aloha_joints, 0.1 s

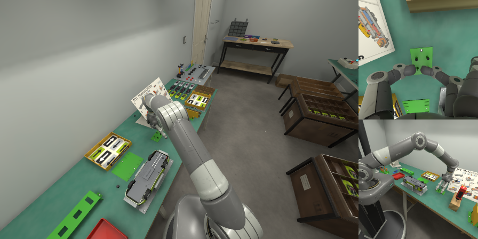R joints -38 57 -7 63 -14 73 131, 635 396 65, -2 -2 -100, -49 -87 3, 9, tips 0 -17 158, 30 124 157, 0 15 160, -30 125 157. Torso joints 741. Base. Camera 22 163 812, 70 5 -71, 8 -100 0
[-0.671, 0.997, -0.125, 1.100, -0.244, 1.273, 2.280, 0.06, 0.000, -0.017, 0.158, 0.030, 0.124, 0.157, 0.000, 0.015, 0.160, -0.030, 0.125, 0.157, 0.741, 0.000, 0.000, 0.000]

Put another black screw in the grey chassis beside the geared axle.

[-0.670, 1.006, -0.123, 1.107, -0.230, 1.236, 2.292, 0.06, 0.000, -0.017, 0.158, 0.030, 0.124, 0.157, 0.000, 0.016, 0.160, -0.030, 0.126, 0.156, 0.741, 0.000, 0.000, 0.000]
